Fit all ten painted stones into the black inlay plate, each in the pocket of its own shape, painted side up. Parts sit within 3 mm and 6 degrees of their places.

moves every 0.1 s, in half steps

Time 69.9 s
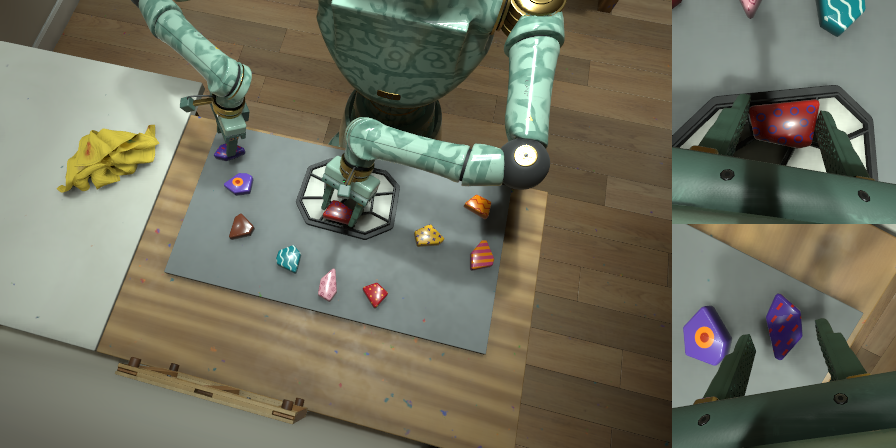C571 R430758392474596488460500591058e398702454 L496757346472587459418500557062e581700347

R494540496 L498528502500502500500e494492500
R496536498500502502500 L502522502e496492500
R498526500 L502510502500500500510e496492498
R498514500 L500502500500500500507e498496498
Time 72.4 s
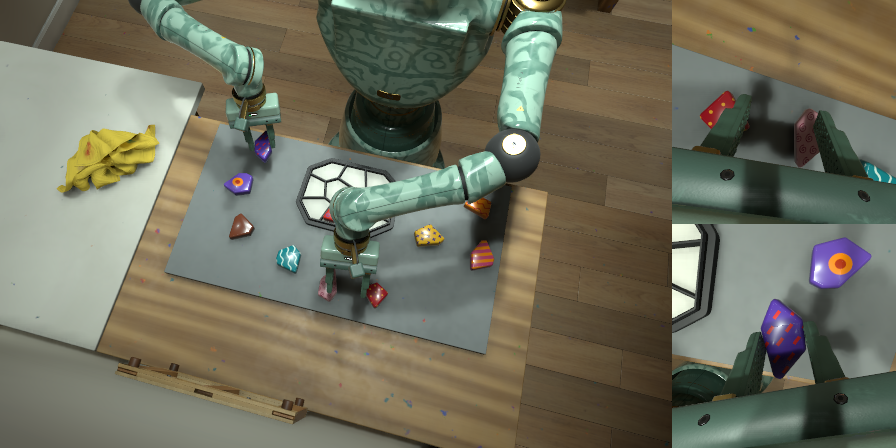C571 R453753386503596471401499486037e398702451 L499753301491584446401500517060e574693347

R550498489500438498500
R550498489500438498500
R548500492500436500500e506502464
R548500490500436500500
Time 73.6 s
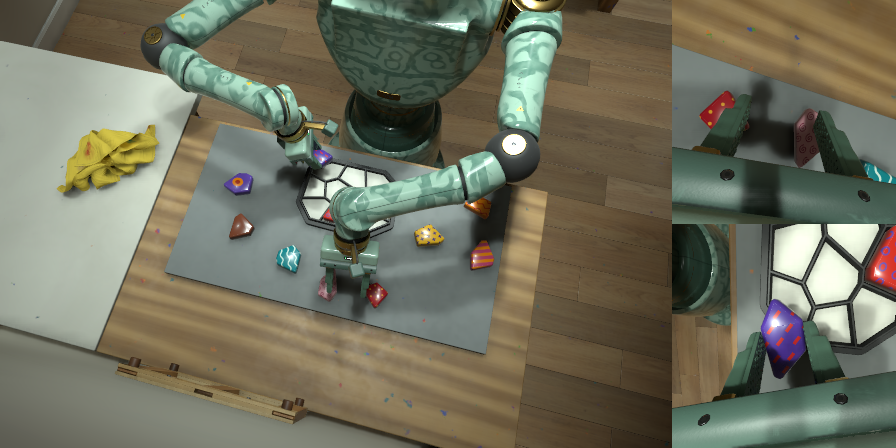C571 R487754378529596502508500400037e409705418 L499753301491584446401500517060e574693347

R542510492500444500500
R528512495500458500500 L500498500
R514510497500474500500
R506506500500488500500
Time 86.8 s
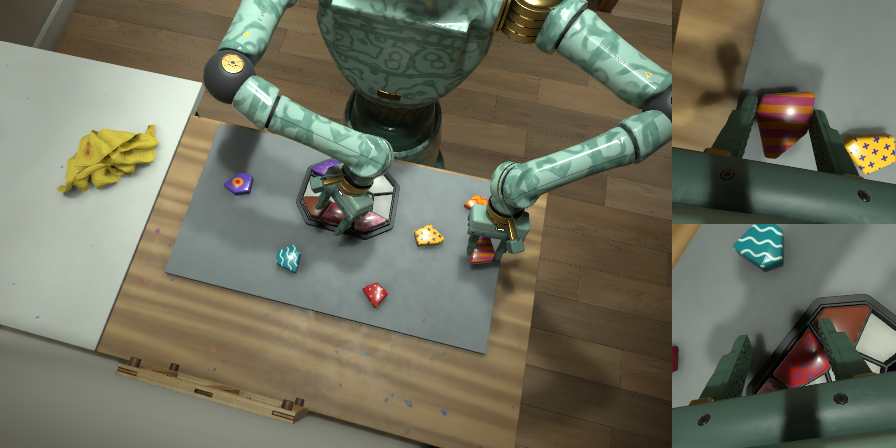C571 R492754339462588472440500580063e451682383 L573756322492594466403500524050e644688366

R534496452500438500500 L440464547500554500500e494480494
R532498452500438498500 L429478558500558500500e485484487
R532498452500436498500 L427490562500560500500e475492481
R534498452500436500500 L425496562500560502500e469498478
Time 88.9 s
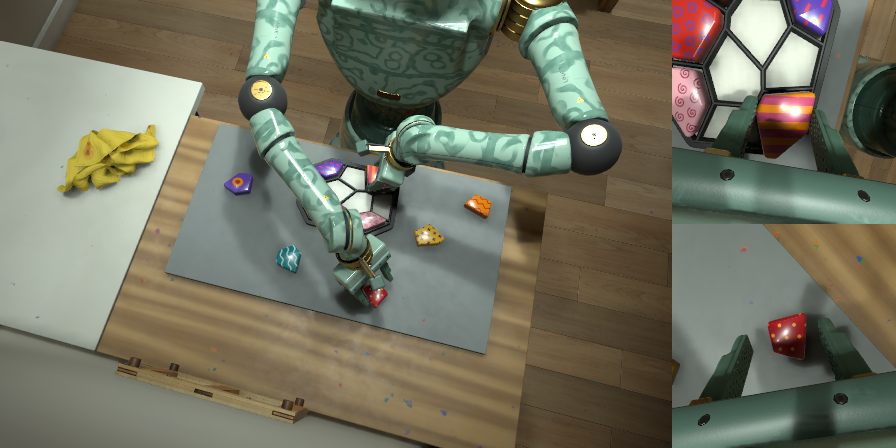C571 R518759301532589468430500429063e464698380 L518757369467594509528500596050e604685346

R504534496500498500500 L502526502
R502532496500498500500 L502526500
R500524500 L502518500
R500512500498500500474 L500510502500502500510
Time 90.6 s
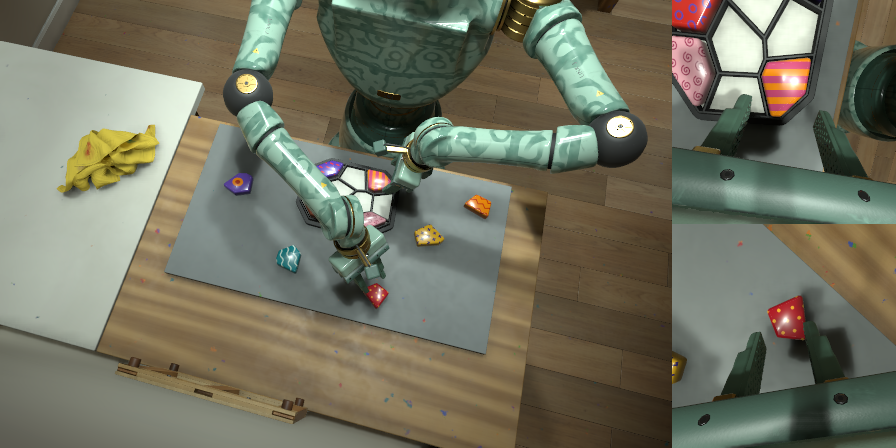C571 R516756305529589465424500435037e456694382 L527754367468594511533500594060e613682349

hold
hold
hold
R504496492500492500525 L509496490500496500508
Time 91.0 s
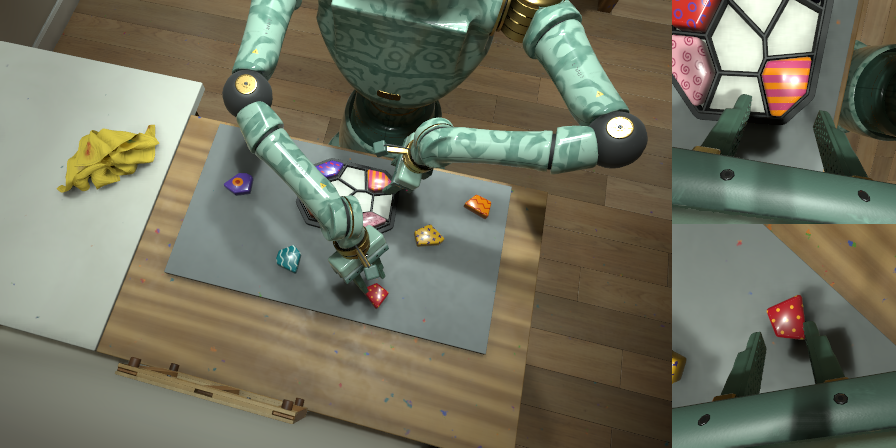C571 R516756305530589465424500435037e456694381 L527754367469594511533500594060e613682349

R507494484500484500500 L521494475500492500500
R509506484500480500500 L538494454500484500500
R505518490500480500500 L551496435500478500500
R502514496 L560498423500476500500
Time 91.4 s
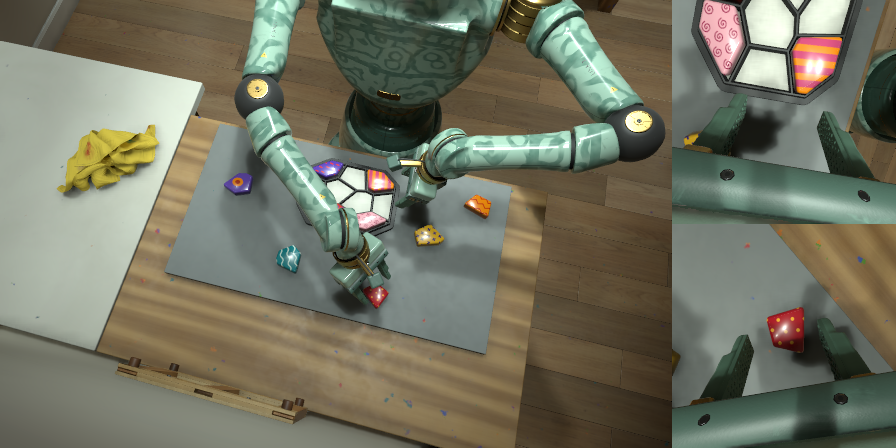C571 R517758302534589470434500425062e462697380 L534753357467594508522500597068e622682352

L562500421500474500500
L560506423500474500500
R500498500500500500500 L557512431500476500500
L540518450498482498500
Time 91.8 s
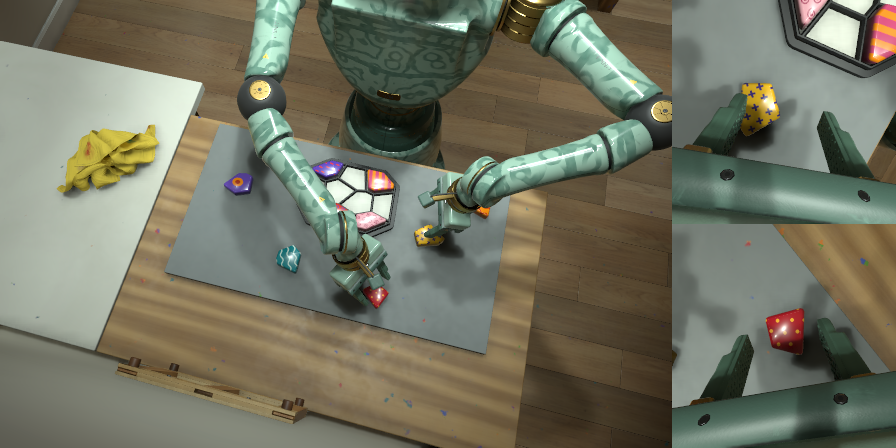C571 R517758302534589470434500425062e463697380 L547755340466594502504499600068e634684358

L523520473498488498500
L507512490
L502504498
L500500502
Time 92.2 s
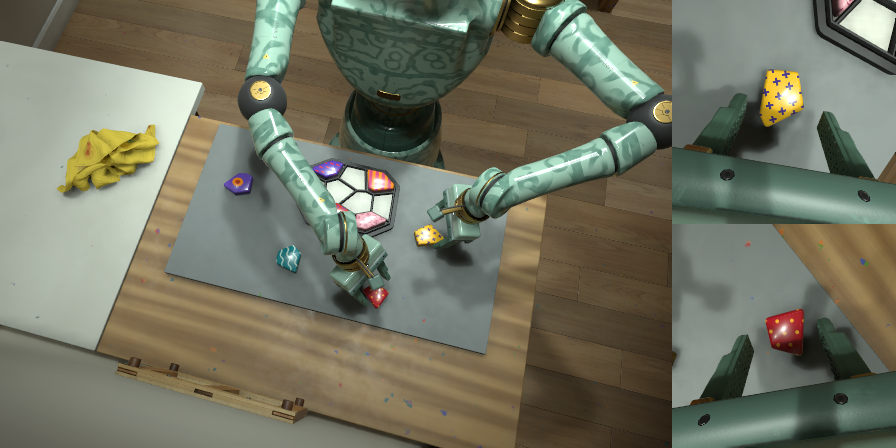C571 R517758302534589470434500425062e463697380 L550758336467594500498500600068e635685358

hold
R500502502
R504514500500498500500
R506528496500496500500
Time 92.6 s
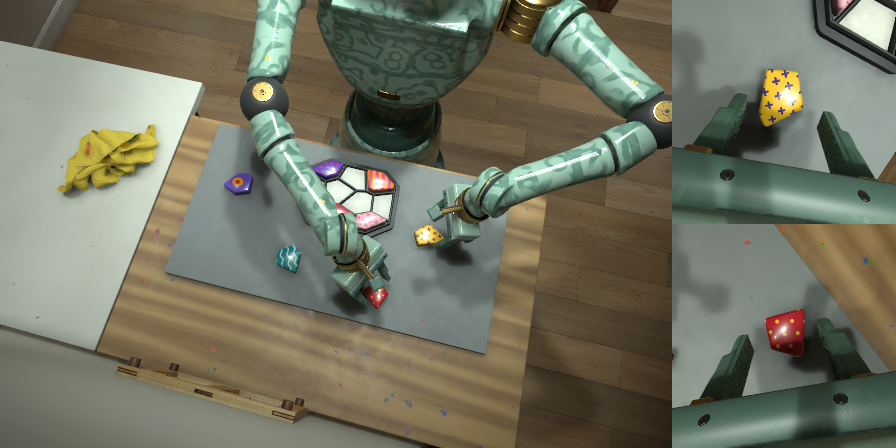C571 R518760302535589471435500424062e464698380 L550758336467594500498500600068e635685358

R508536494500496500500
R506536496
R502524498
R500512500500500500474
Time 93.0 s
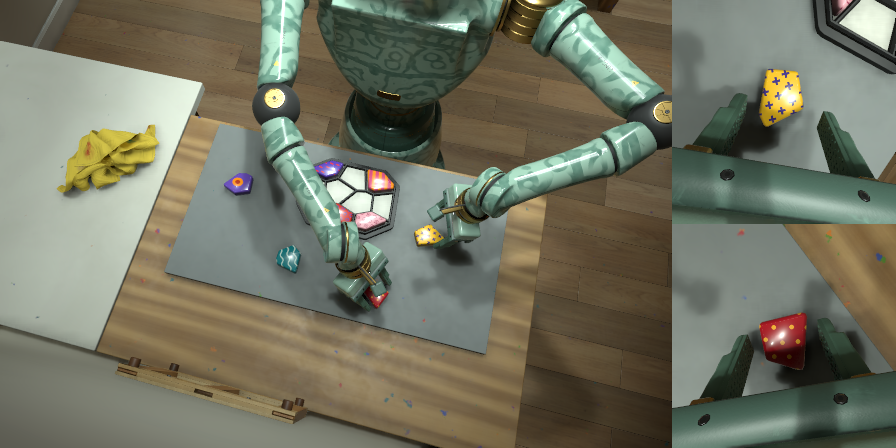C571 R518767301535589472436501423062e469703381 L550758336467594500498500600068e635685358

R500504502
hold
hold
hold
hold
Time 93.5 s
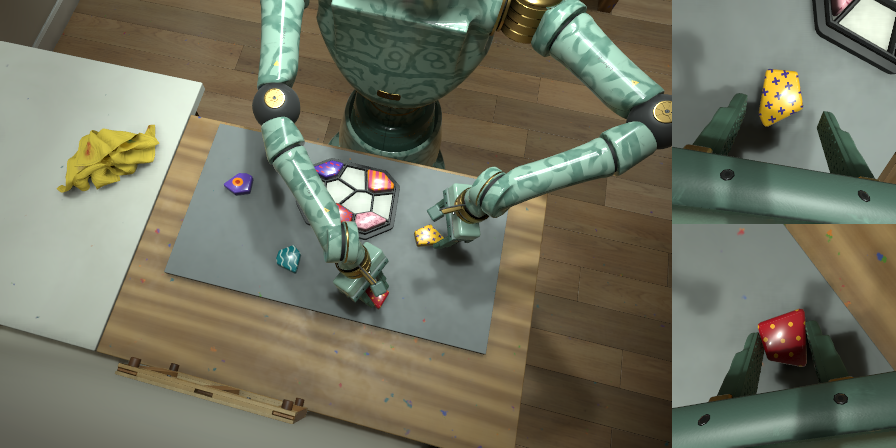C571 R518767301535589471436500423041e469703381 L550758336467594500499500600068e635685358

R500492500
R498478502
R495458510500508500500
R489446525500516500497
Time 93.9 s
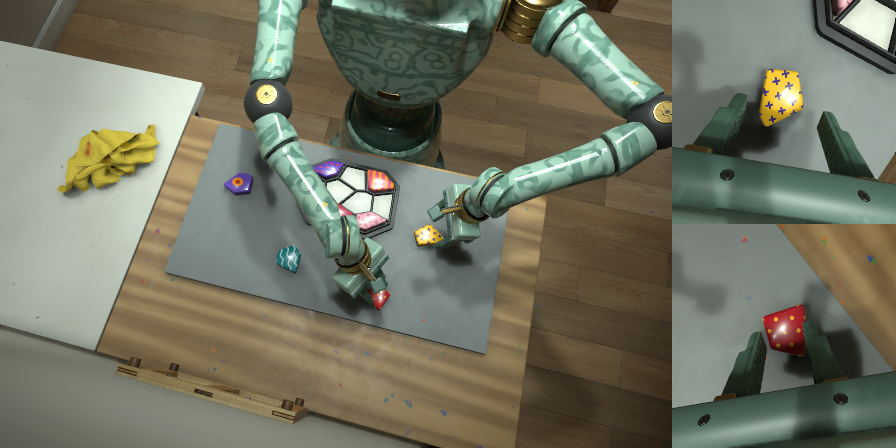C571 R518761302534589470433500426036e465700380 L550758336467594500499500600068e635685358

R474452545500524500500
R478476539
R491492516500506498500
R500500502
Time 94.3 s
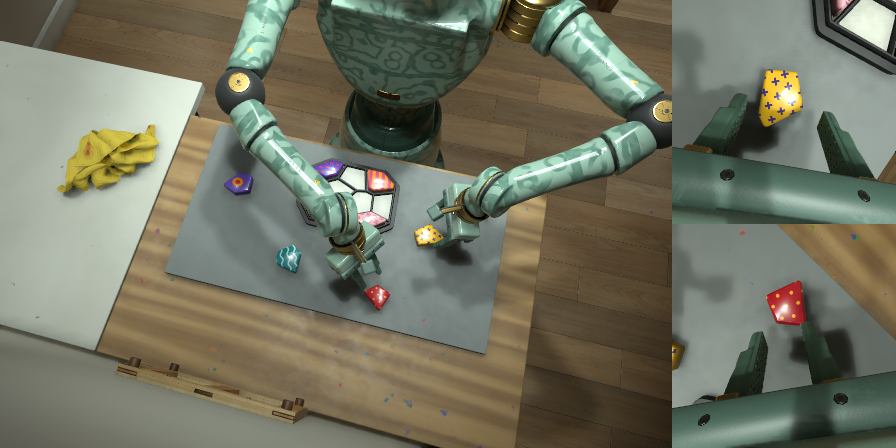C571 R514756308531589466426500433034e453694382 L550758336467594500498500600068e635685358

hold
hold
R504492496500502500530
R511486485500504500500
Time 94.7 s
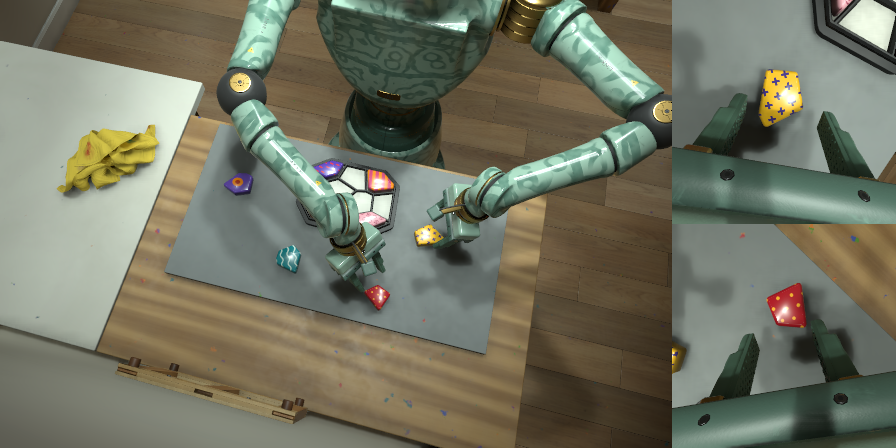C571 R515755307531589466425500433063e454694382 L549758336467594500499500600068e635685358

R524492467500506500500
R532504454500510500500
R524516467500508500500
R511520485500506500500
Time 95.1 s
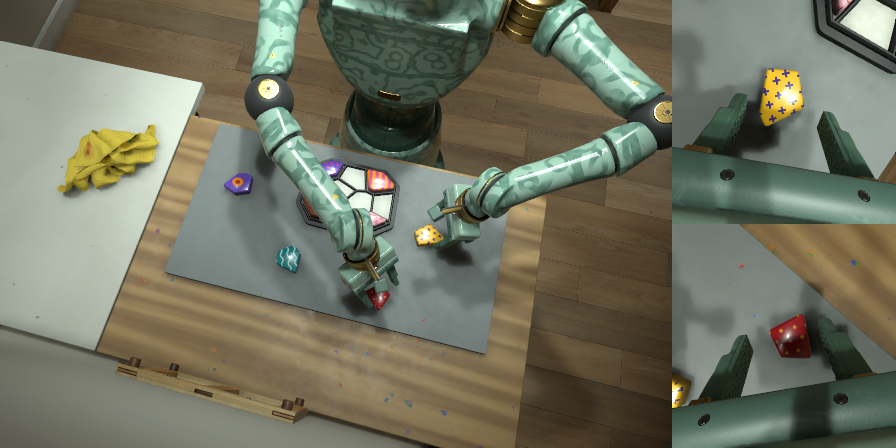C571 R520757299529589465422501437064e466696380 L550758336467594500498500600068e635685358

R502512496
hold
hold
R506512496
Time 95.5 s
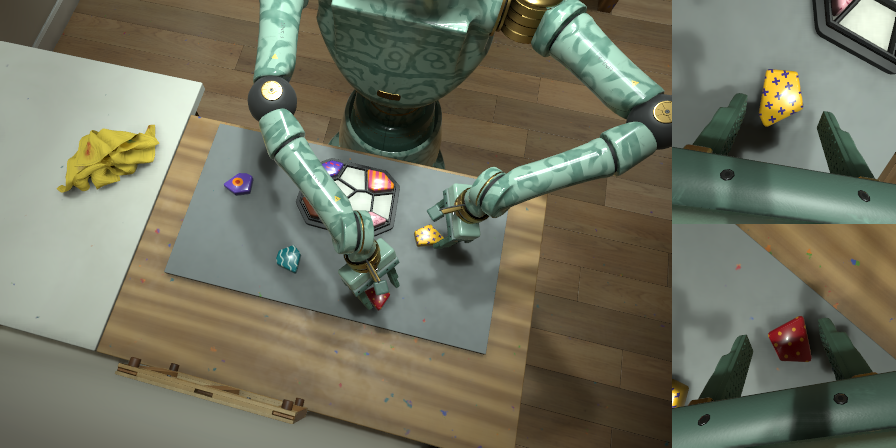C571 R520758299529589465421501438064e468697380 L550758336467594500499500600068e635685358

R508524492
R508532492
R506530494498500502500
R504520498
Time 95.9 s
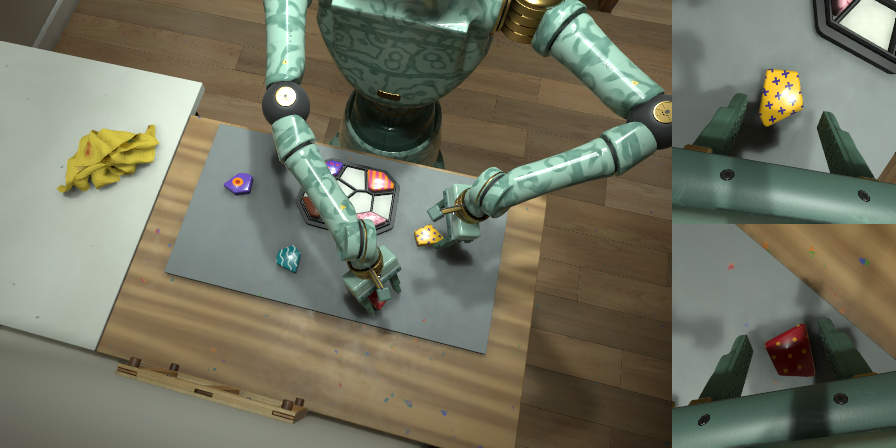C571 R522765297528589464421500438064e473701380 L550758336467594500498500600068e635685358

R502510500
hold
R500500500500500500473
hold
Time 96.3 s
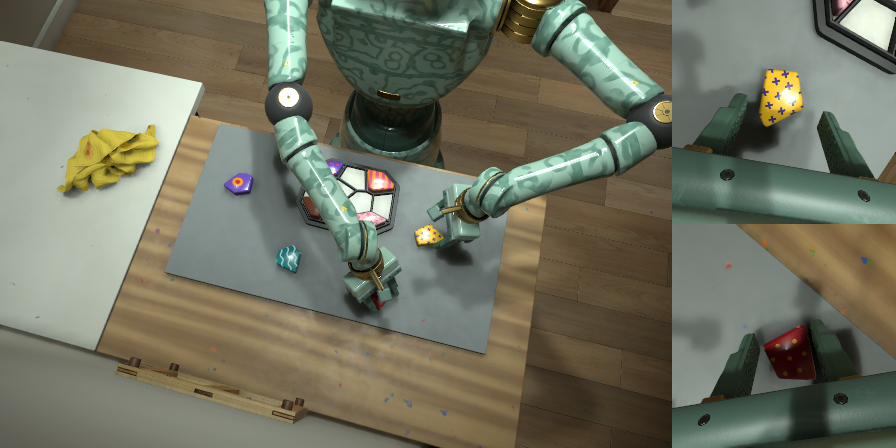C571 R522766297528589464421500438042e475702380 L550758336467594500499500600068e635685358

R500498502
hold
hold
hold
R500490500
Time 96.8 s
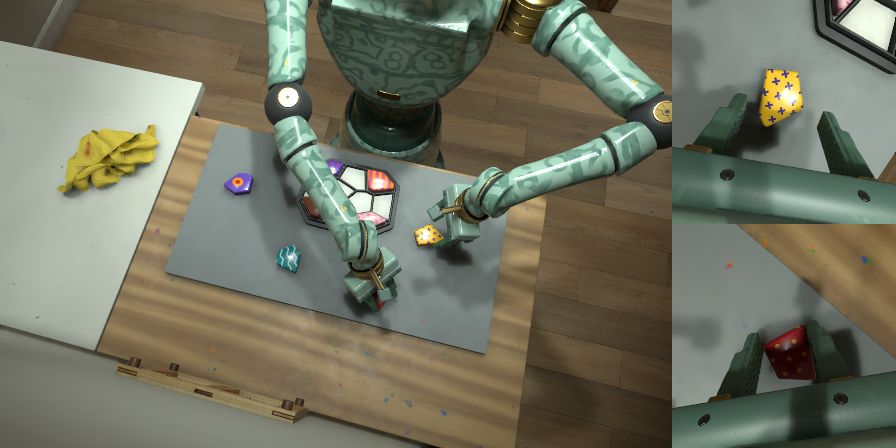C571 R522766297528589464421500438042e474702380 L550758336467594500499500600068e635685358

R498478502
R496460508500506500500
R491446514500514500500
R476448539500522500500
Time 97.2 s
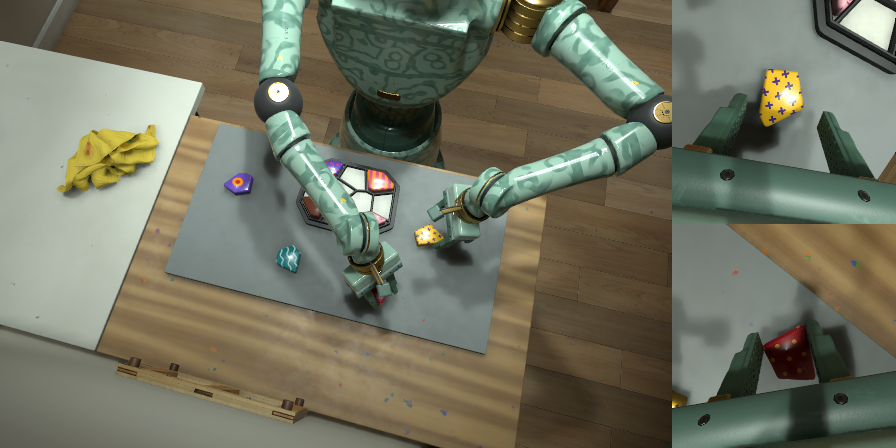C571 R521760298527589463419500441042e469696380 L550758336467594500499500600068e635685358

R459460566500530498500
R448476587502534498500
R445488595502538500500
R443496595502538500500
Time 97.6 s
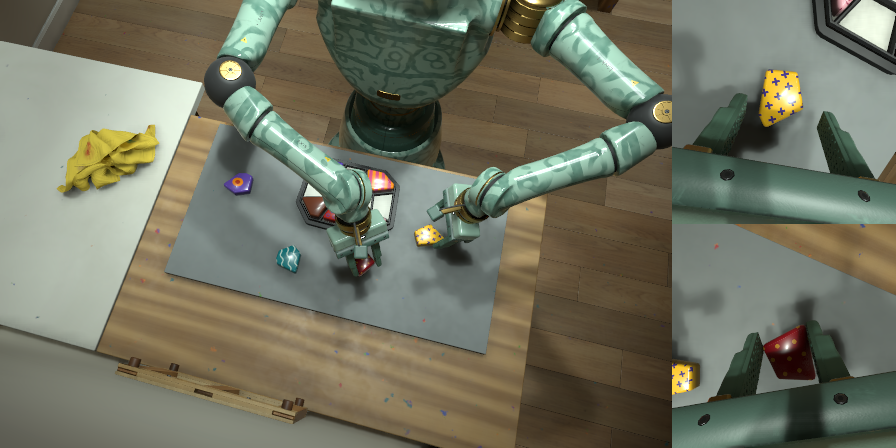C571 R512753312518589457408500461042e448686384 L549758336467594500499500600068e635685358

R441500595502538500500
R441502597502540500500
R441502597502540500500
R441502597502538500500
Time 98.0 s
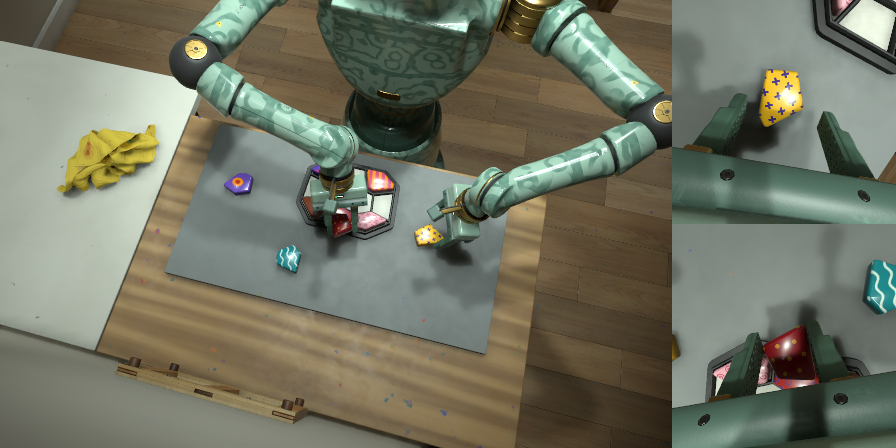C571 R498752336504589454400501493042e434681391 L549758336467594500499500600068e635685358

R441504597502538502500
R443506593502540502500
R446512587502538500500
R461518564502528500500
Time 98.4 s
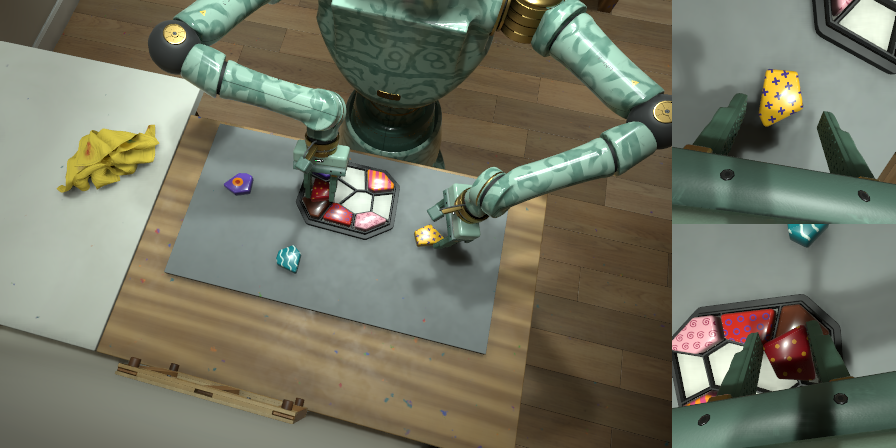C571 R485754356491589455402501521042e424680398 L550758336467594500499500600068e635685358

R476520537502518502500
R489514517
hold
hold
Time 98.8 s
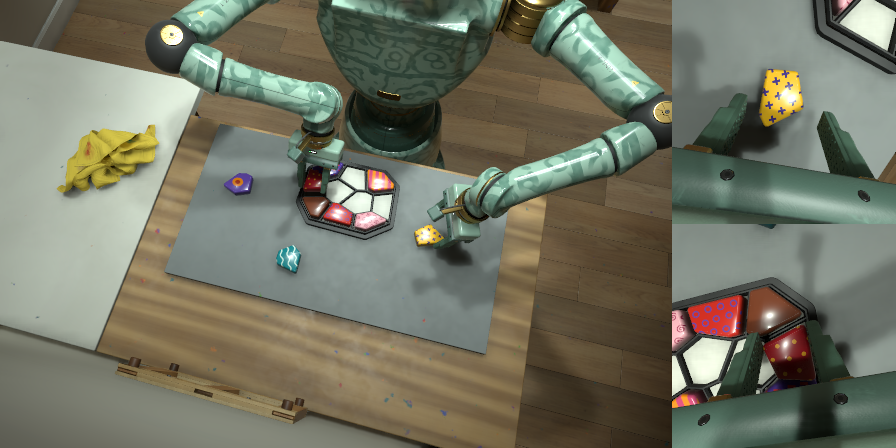C571 R482756361487589457404500529042e423681399 L550758336467594500498500600068e635685358

hold
R500506500500502500500 L494512500500498500500
R500512500 L490526501500496500500
R498516500 L490532503
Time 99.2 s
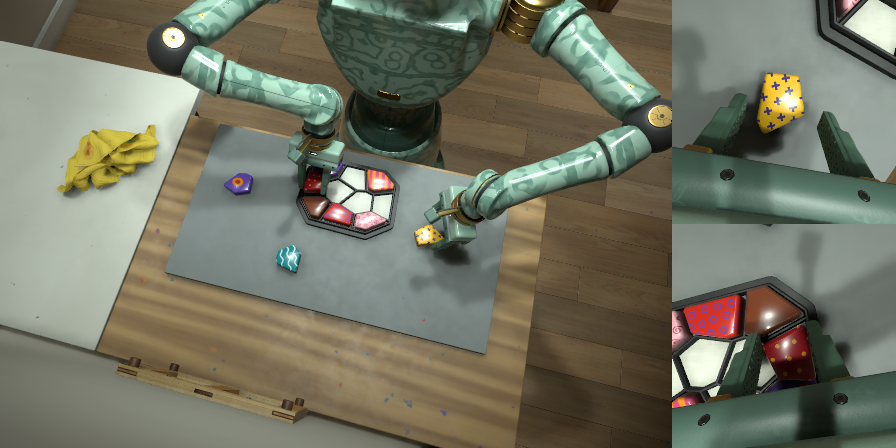C571 R482758361486589457405500530042e424682399 L548760336467594499497500600068e633687357

R498516500 L492532502500498500500
R500512502 L494522500
R500506502 L498512500500500502474
R500502502
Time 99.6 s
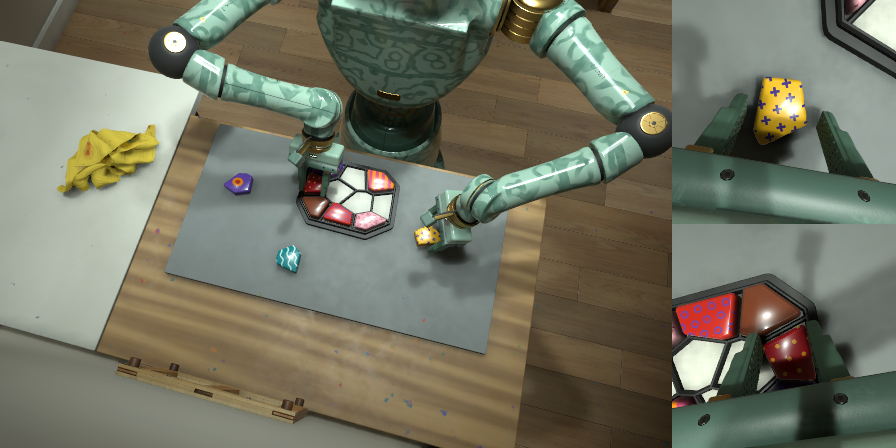C571 R482761361486589457405500530042e424684398 L547766336466594499496499600051e632690356

hold
hold
R500498500500500500510
R500498500500500500505
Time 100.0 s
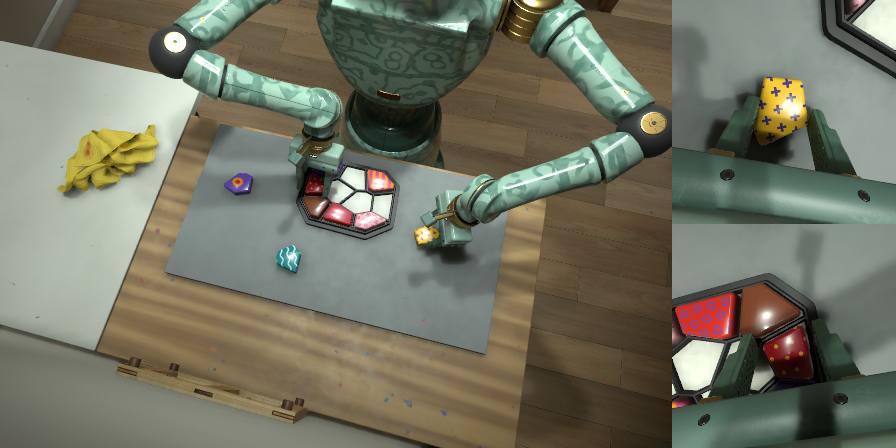C571 R482761361486589457405500530049e424684398 L547766336466594499496499600046e632690357

hold
hold
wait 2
R500490502 L500490502
R500478498500504500500 L500478502
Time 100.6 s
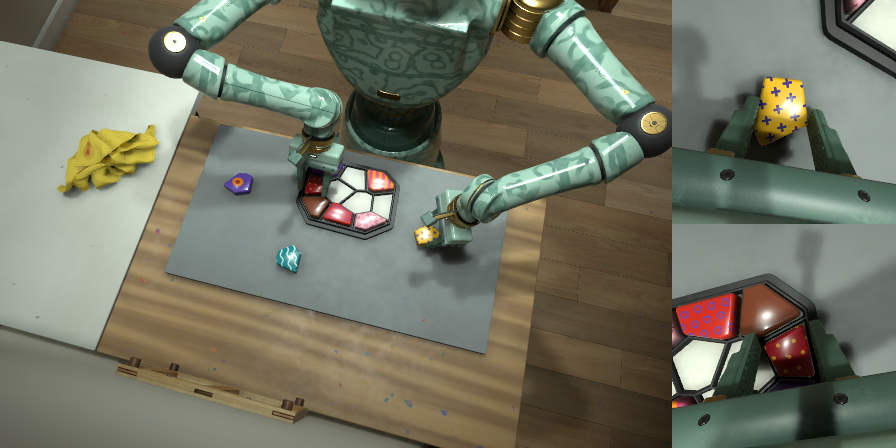C571 R482760361486589457405500530047e424684399 L547765336466594499496499600046e632689357

R493470476500518500500 L494458506500506500500
R485470449502534500534 L483446515500514500500
R478480425502548500500 L456450538500526500500
R475490409502556498500e546498466 L429462562500536500500
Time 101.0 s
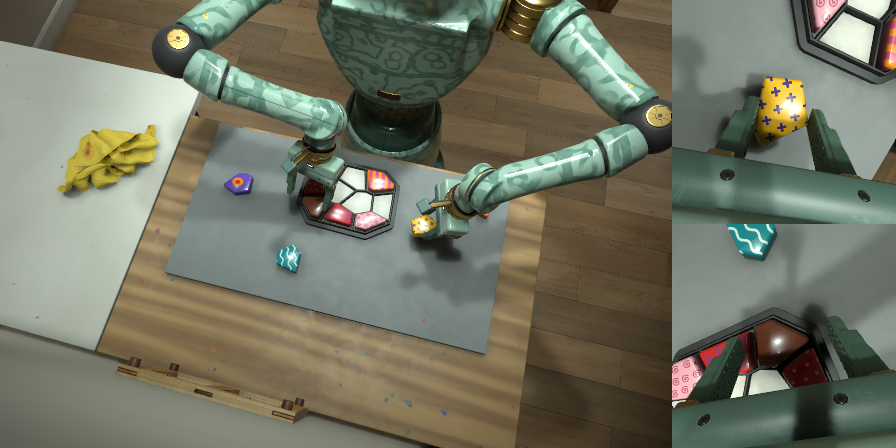C571 R479755350477590462414499552081e428681396 L543755341466594503507500600046e630685355

R473496405502560498500 L416478574500538498500
R471498405502560498500 L412492579500540500500e416488466
R473506409502558498500 L412498579500540500500
R476512417500552498500 L414500578500538500500
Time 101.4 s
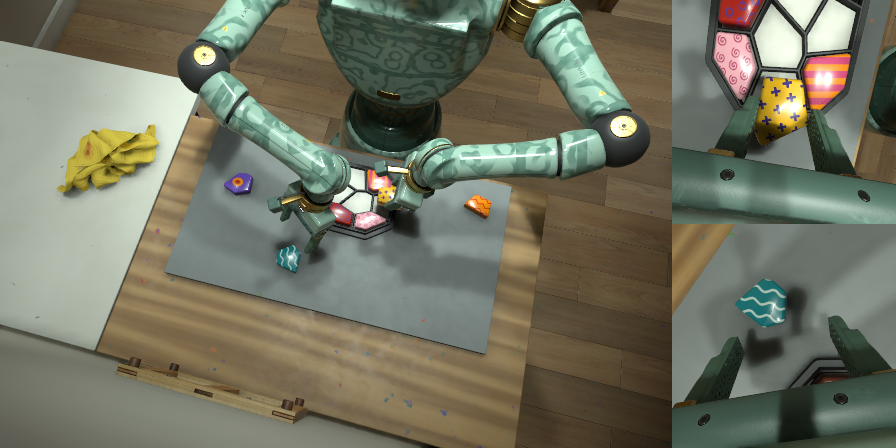C571 R473755330464591478445499584081e440684387 L524753357470595512537500593046e611682348

R483518443500538498500 L416506576500538502500
R490518468498524500500 L423510570500536502500
R495512488498512500500 L444514549500526502500
L469518530500516502500
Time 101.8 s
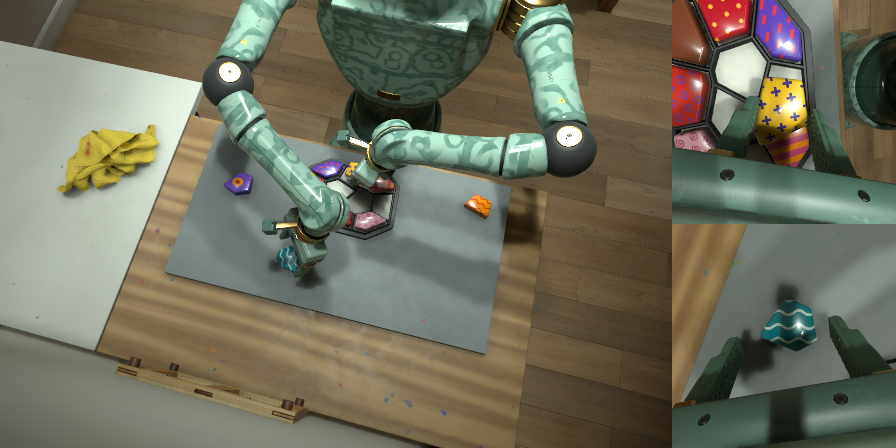C571 R471758321462591486464499593081e449688384 L508755371474594519559500581046e592684345

L489512513
R502500500 L498504502500502500500
L500500500
hold
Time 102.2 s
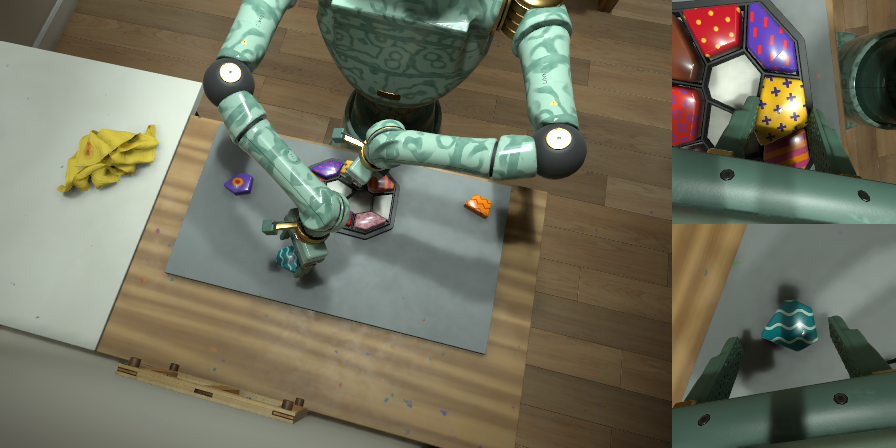C571 R471758321462591486464499593081e449688384 L507757373474594521562500579046e590685345

R498500500
R494510500 L500508502
R488522499500498500500 L502520502502500500500
R488530497 L502526502
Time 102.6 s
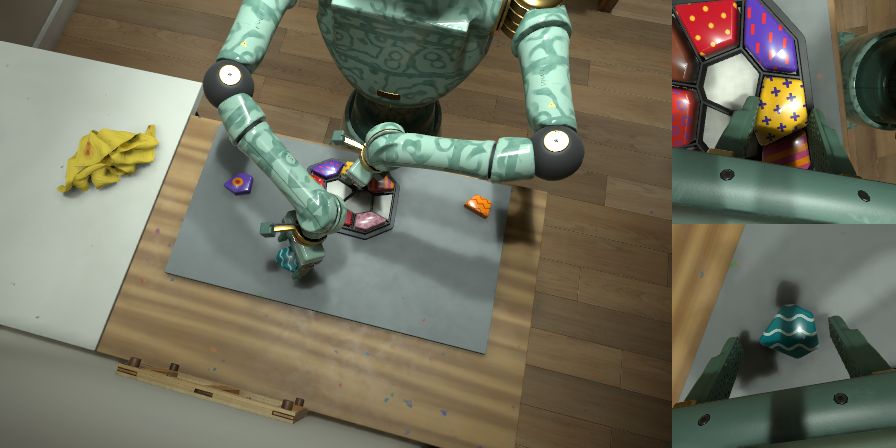C571 R469762320462591486463499593081e448690384 L507760373474594521562499579046e590687345

R490530499500498500500 L500524500
R494520500 L500518502
R498508502 L500510502500500500510
R500504502 L500504502500500500507
